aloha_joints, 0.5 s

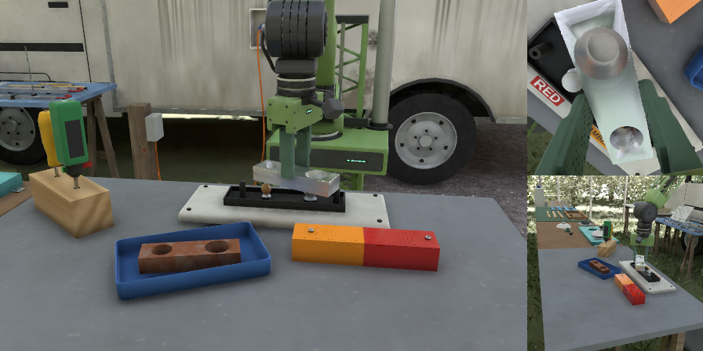R joints -5 27 117 1 37 -67, 723 55 98, -1 1 -100, 94 -33 -1, 43. Torso joints 571. Base. Camera 1478 186 383, -91 -23 -35, -24 97 -1
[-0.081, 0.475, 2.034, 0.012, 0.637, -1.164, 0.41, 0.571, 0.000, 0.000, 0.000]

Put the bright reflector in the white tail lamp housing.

[-0.058, 0.438, 2.120, 0.009, 0.590, -1.556, 0.32, 0.571, 0.000, 0.000, 0.000]
